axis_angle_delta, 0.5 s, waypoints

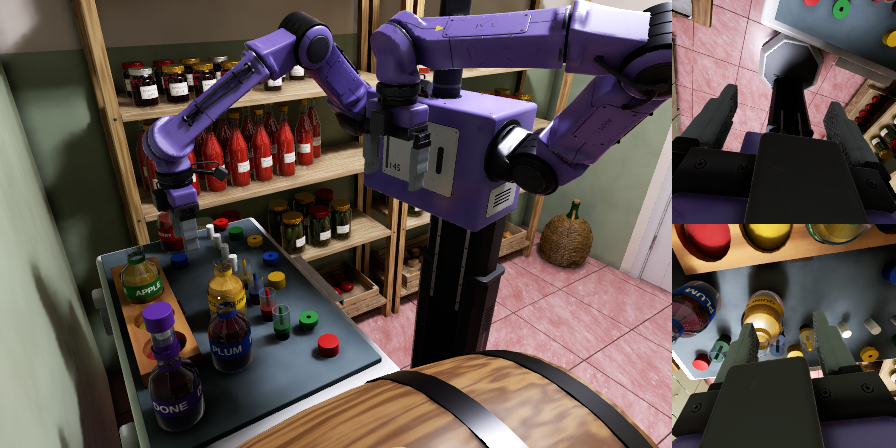R 578 -230 1063, 0 -1 -100, -12 -99 1, 60. L 321 103 1238, 0 0 -100, 0 -100 0, 94. Base. Camera 869 583 1522, -58 -67 -47, -75 66 0

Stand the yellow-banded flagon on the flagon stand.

right position: -4.5 5.6 -2.2; rotation: 0.16 0.27 0.95 1.6
left position: 0.0 -0.1 0.0; rotation: -0.11 -0.93 0.34 0.1
base: 0.0 0.0 0.0
